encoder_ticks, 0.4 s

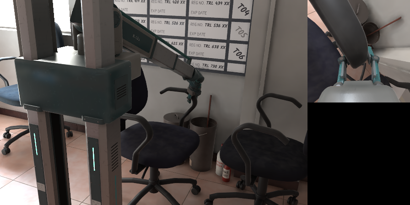R joints 13 63 187 187 37 -37 -98, 906 -118 634, 57 24 -79, 75 -54 38, 41. Torso joints 695. Base. Camera -913 -649 1282, 86 38 -34, 41 -91 1
2199,2770,187,187,2468,1628,928,41,695,0,0,2048

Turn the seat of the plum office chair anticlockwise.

2142,2788,211,211,2510,1510,763,32,695,0,0,2048
